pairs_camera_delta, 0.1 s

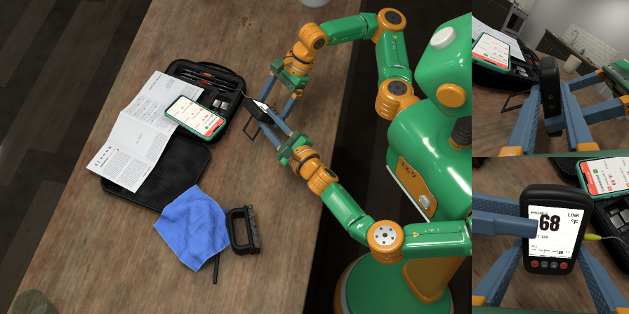R 83 -110 1432, -42 73 54, -57 -68 47, 69. L 74 -94 1385, -52 -66 54, 60 -74 -32, 25. Camera 2124, -7 -54 -84

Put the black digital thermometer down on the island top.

R: position x=+0 y=+0 z=+0 rotation rx=-0.1 ry=+0.0 rz=+0.0 grip=-10 | L: position x=+1 y=+0 z=-1 rotation rx=+0.0 ry=+0.1 rz=+0.0 grip=+17
